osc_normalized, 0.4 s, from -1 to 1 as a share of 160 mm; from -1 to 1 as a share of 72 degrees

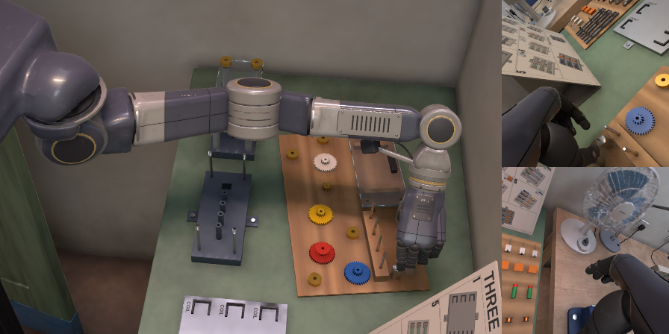R 491 -239 305, 0 0 -100, 100 0 0, 96, tips 15 -12 123, 21 106 124, 4 106 125, -13 107 122, -28 104 102. L 569 444 76, 1 -1 -100, -37 93 -2, 12, tips 15 -28 124, 15 -66 126, 6 -44 74, -10 -40 66, -21 -39 60. Base. Camera 731 -298 1166, -34 54 -77, 84 55 1

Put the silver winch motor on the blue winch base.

[0.000, 0.000, 0.000, 0.000, 0.000, 0.000, -1.00, 0.000, 0.000, 0.000, 0.000, 0.000, 0.000, 0.000, 0.000, 0.000, 0.000, 0.000, 0.000, 0.000, 0.000, 0.000, -0.004, -0.004, -0.120, 0.000, 0.000, 0.000, 0.70, 0.000, 0.000, 0.000, 0.000, 0.000, 0.000, 0.000, 0.000, 0.000, 0.000, 0.000, 0.000, 0.000, 0.000, 0.000, 0.000, 0.000, 0.000]
